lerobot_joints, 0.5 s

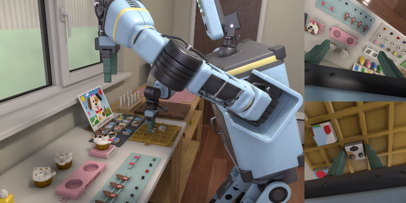R joints 63 68 -61 122 68 -85 67, 376 -335 21, 0 0 -100, 29 96 0, 46. L joints 138 31 -82 78 109 -116 52, 504 203 437, 0 0 -100, 0 100 0, 110. Torso joints 452. Base. Camera 365 1017 605, 1 -95 -30, -100 -1 2
{"right_j1.pos": 63.3, "right_j2.pos": 68.4, "right_j3.pos": -60.6, "right_j4.pos": 121.9, "right_j5.pos": 67.9, "right_j6.pos": -85.1, "right_j7.pos": 67.1, "right_grip.pos": 42, "left_j1.pos": 137.7, "left_j2.pos": 31.5, "left_j3.pos": -81.8, "left_j4.pos": 77.5, "left_j5.pos": 109.1, "left_j6.pos": -115.6, "left_j7.pos": 52.1, "left_grip.pos": 100, "t1.pos": 452.3, "forward.pos": 0.0, "left.pos": 0.0, "turn_left.pos": 0.0}

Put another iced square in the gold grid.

{"right_j1.pos": 65.6, "right_j2.pos": 67.9, "right_j3.pos": -59.1, "right_j4.pos": 122.1, "right_j5.pos": 70.3, "right_j6.pos": -88.1, "right_j7.pos": 67.0, "right_grip.pos": 42, "left_j1.pos": 137.7, "left_j2.pos": 31.5, "left_j3.pos": -81.8, "left_j4.pos": 77.5, "left_j5.pos": 109.1, "left_j6.pos": -115.6, "left_j7.pos": 52.1, "left_grip.pos": 100, "t1.pos": 452.3, "forward.pos": 0.0, "left.pos": 0.0, "turn_left.pos": 0.0}
